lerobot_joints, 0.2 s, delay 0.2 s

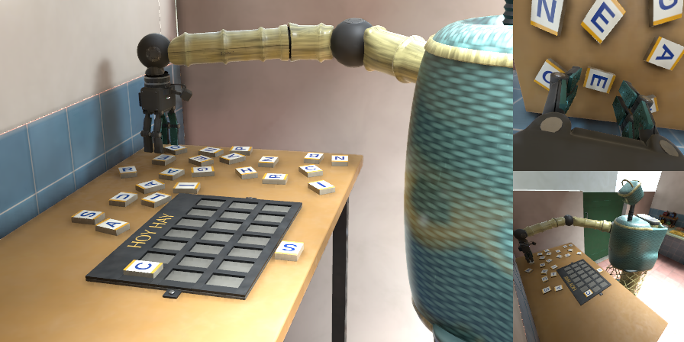R joints 97 20 82 64 99 88 -153, 942 -62 46, 0 0 -100, -28 96 0, 66. Torso joints 545. Base. Camera -321 1038 508, 62 -72 -31, -76 -65 -3
{"j1.pos": 97.4, "j2.pos": 19.9, "j3.pos": 82.0, "j4.pos": 63.9, "j5.pos": 98.6, "j6.pos": 88.2, "j7.pos": -153.2, "grip.pos": 59, "t1.pos": 545.2, "forward.pos": 0.0, "left.pos": 0.0, "turn_left.pos": 0.0}

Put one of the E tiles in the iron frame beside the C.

{"j1.pos": 96.9, "j2.pos": 20.1, "j3.pos": 81.7, "j4.pos": 64.3, "j5.pos": 98.4, "j6.pos": 87.6, "j7.pos": -152.9, "grip.pos": 59, "t1.pos": 545.1, "forward.pos": 0.0, "left.pos": 0.0, "turn_left.pos": 0.0}
